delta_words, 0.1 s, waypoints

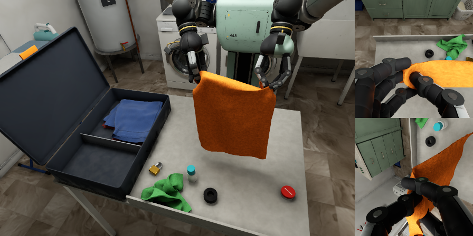R 24 428 617, 13 75 -65, 21 62 75, 0, tips 0 3 141, 23 -8 141, 0 19 150, -23 -6 143. L 230 427 549, -27 77 -58, -91 0 42, 2, tips 0 3 144, 23 -13 143, 0 -17 150, -23 1 145. Base. Camera 853, -7 70 71, 99 10 0

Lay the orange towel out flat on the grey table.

R left 8 down 6 near 23 tipaway 0t500517488i500500500m500474490r500495497 L left 7 down 5 near 22 cw 1 close 2t500478485i500499500m500524490r500509495 B500500500
